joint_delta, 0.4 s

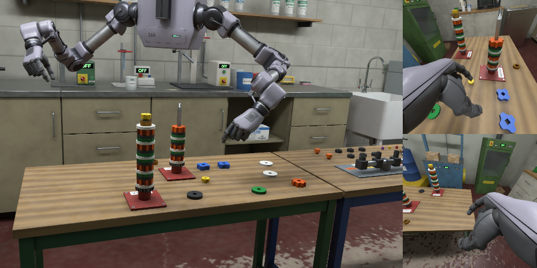R joints 13 45 115 73 -82 16, 483 -317 323, -18 42 -89, 95 31 -5, 40, tips 15 9 124, 24 84 126, 5 43 74, -11 40 66, -27 38 59. L joints -12 57 98 92 -58 -19, 385 419 149, -22 -40 -89, -92 39 5, 43, tips 15 -7 125, 24 -86 126, 5 -44 74, -11 -40 66, -27 -38 59. Torso joints 622. Base. Camera 1703 708 493, -93 -29 -24, -31 95 6

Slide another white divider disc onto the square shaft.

R500500500499499500499t500500500i499500500m500500499r500500500l500500500 L446545354660541316501t500500500i500500500m500500500r500500500l500500499 B500500500
